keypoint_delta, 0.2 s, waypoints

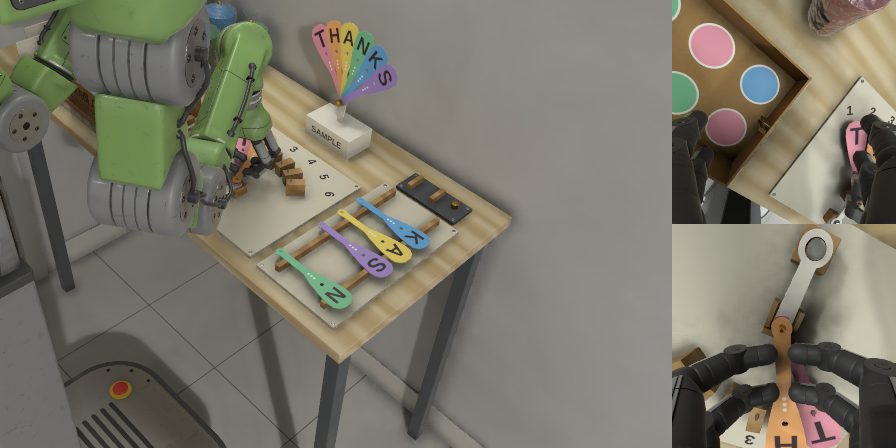R -91 856 1046, 1 100 0, -95 1 32, 7, tips 18 -12 130, 18 11 131, -18 11 131, -18 -12 131. L -251 759 1188, 21 96 18, 97 -20 -11, 126, tips 18 74 147, 18 -74 147, -18 -74 147, -18 74 147. Base. Camera 1671, 6 68 73, 100 -9 0

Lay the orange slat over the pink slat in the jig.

R500504500493501503506501498t500504497i500492495m500491494r500510494 L500500500500500500500500500 B500500500
